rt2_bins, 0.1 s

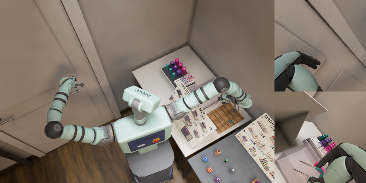R 72 -619 192, 16 11 -98, 88 42 19, 13, tips 13 20 104, 12 55 105, 6 37 58. L 440 331 413, 0 0 -100, -100 0 0, 81, tips 13 10 103, 18 -89 104, 3 -90 105. Base. Camera -431 72 1617, 49 -9 -87, -32 -95 -8

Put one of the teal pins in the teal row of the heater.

0 149 124 131 132 119 138 255 128 128 128 128 128 128 128 128 128 128 128 128 128 128 128 0 128 128 128 128 128 128 128 128 128 128 128 128
